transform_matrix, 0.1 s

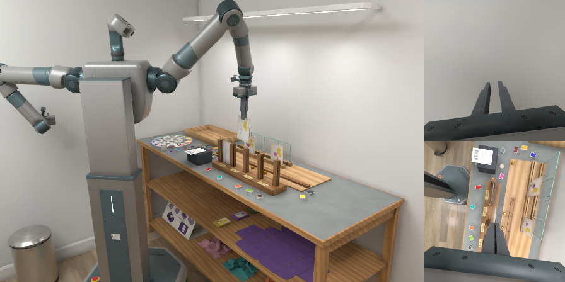R 241 -600 331, 5 4 -100, 70 -72 1, 2. L 360 652 295, 87 49 4, 50 -87 -1, 22. Base. Camera -1623 -721 774, 94 15 -30, 15 -99 -2
right matrix: 0.715 0.698 0.046 0.241 0.697 -0.716 0.038 -0.600 0.059 0.005 -0.998 0.331; gripper: 0.002
left matrix: -0.031 0.495 0.868 0.360 -0.025 -0.869 0.495 0.652 0.999 -0.006 0.039 0.295; gripper: 0.022
base: 0.000 0.000 0.000

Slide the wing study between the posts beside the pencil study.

right matrix: 0.716 0.697 0.038 0.223 0.696 -0.717 0.039 -0.588 0.055 -0.002 -0.998 0.320; gripper: 0.000
left matrix: -0.031 0.496 0.868 0.360 -0.024 -0.869 0.495 0.652 0.999 -0.005 0.038 0.294
